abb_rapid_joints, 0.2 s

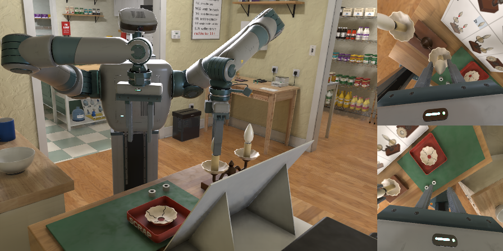R joints 113 19 -92 99 -68 92 -87, 549 -27 1128, 0 0 -100, -24 -97 0, 46. L joints -41 147 42 113 124 -64 132, 540 222 1077, 0 0 -100, 98 -20 0, 47. Torso joints 686. Base. Camera 1479 -106 1473, -92 23 -31, 23 97 4
T_ROB_R: MoveAbsJ [113.5,19.5,-92.4,98.7,-67.6,92.1,-87.1], vmax, fine, tool0;
T_ROB_R: g_MoveTo 46.4;
T_ROB_L: MoveAbsJ [-40.6,146.7,42.0,112.5,124.2,-64.4,132.4], vmax, fine, tool0;
T_ROB_L: g_MoveTo 46.6;
Set_torso [685.6];
Set_base [0.0,0.0,0.0];

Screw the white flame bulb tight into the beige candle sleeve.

T_ROB_R: MoveAbsJ [113.5,19.5,-92.4,98.7,-67.5,92.2,-87.1], vmax, fine, tool0;
T_ROB_L: MoveAbsJ [-40.7,146.5,42.4,112.4,124.1,-64.8,133.6], vmax, fine, tool0;
T_ROB_L: g_MoveTo 31.6;
Set_base [0.1,-0.1,0.0];
